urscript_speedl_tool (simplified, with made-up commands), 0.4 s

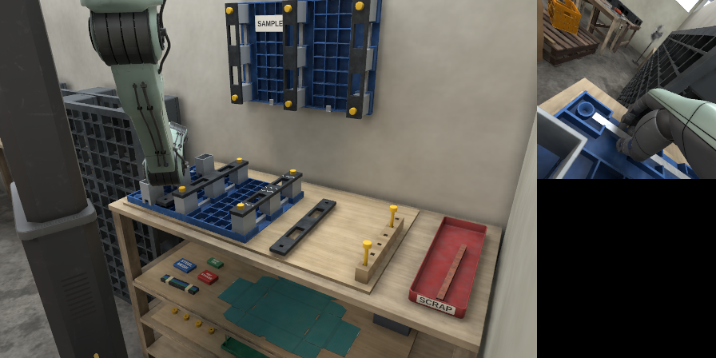R -457 613 1368, 0 100 0, -83 0 56, 13, tips 19 39 149, 31 70 150, 8 71 149, -13 52 67. Base. Camera 1447, -1 40 92, 100 3 0

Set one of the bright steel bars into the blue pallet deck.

speedl(in_tool([-0.001, -0.001, -0.022, 0.00, 0.00, 0.00]), a=5)
rq_move(191)
set_thumb([-0.001, -0.023, 0.001])
set_index([0.000, 0.030, -0.002])
set_middle([0.000, 0.027, 0.001])
set_ring([0.000, -0.004, 0.013])
set_base([0.000, 0.000, 0.000])
